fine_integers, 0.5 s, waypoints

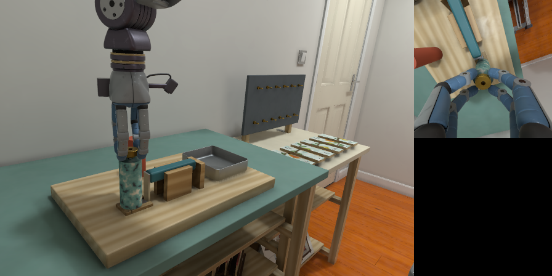R 564 -567 159, 0 0 -100, 33 95 0, 18, tips 18 -17 147, 18 17 147, -18 17 146, -18 -17 147. Base. Camera 809 -100 347, -66 -69 -29, -73 68 6
56403,-56740,15877,5208,30979,36,1835,1848,-1697,14696,1842,1738,14711,-1842,1725,14641,-1842,-1737,14669,0,0,0

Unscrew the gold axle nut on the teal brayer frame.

56404,-56721,15911,21008,23372,75,1740,1840,-1690,14710,1842,1723,14724,-1842,1714,14623,-1842,-1631,14634,1,2,0
